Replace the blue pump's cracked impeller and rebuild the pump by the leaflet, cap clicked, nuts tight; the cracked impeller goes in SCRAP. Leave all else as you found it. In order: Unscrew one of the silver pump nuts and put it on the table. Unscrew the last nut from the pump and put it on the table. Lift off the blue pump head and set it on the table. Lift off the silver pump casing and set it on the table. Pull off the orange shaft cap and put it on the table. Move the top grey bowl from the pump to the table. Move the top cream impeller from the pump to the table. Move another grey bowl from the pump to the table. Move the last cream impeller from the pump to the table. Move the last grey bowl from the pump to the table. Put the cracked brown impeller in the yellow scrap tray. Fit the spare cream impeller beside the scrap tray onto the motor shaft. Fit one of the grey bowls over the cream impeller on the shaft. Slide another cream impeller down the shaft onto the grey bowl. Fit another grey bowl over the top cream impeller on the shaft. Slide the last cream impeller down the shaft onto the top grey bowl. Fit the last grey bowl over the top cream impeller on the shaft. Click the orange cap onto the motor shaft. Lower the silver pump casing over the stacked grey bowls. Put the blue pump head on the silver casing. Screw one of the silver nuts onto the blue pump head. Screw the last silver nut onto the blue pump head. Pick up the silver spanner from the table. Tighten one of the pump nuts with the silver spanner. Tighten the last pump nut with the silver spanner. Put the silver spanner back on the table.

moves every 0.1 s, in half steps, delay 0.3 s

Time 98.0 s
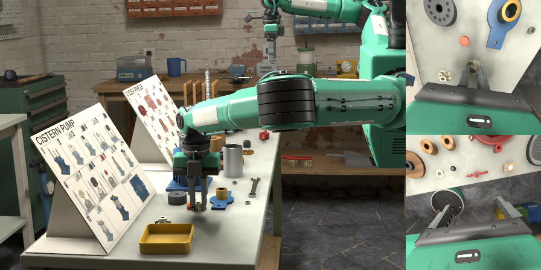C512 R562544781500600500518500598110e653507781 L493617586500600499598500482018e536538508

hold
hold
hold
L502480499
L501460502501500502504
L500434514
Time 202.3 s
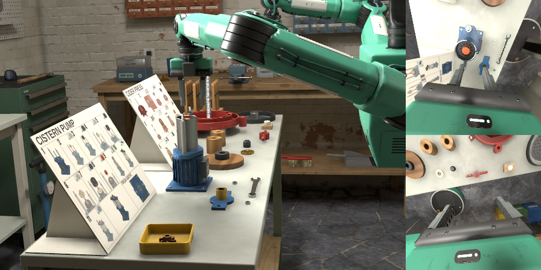C512 R562544781500600500518500598110e653507781 L493561638499600500598501483044e525510547

L522594460
L520598464500500500500e498542466
L521598466e498540471
L521596466e498540471
L519590467
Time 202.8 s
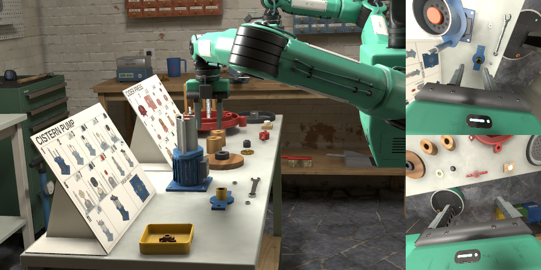C512 R562544781500600500518500598110e653507781 L502580624500600499598500483044e527519533

L518582468
L515566474
L510546482
L508528490
L504510495
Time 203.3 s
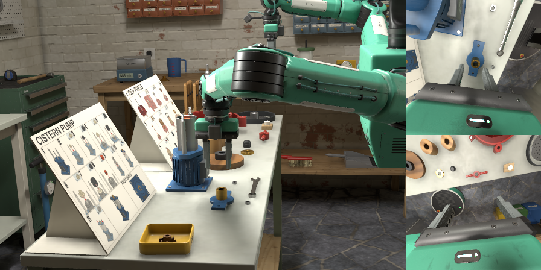C512 R562544781500600500518500598110e653507781 L507604616500600499598500483044e526529526

hold
hold
hold
L502514499
L502530499
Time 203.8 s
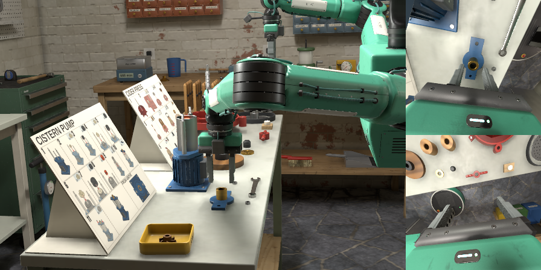C512 R562544781500600500518500598110e653507781 L508609614500600500598500483044e526531525

L502542496
L501542497
L502536499e494514509
L502522499
L502510499
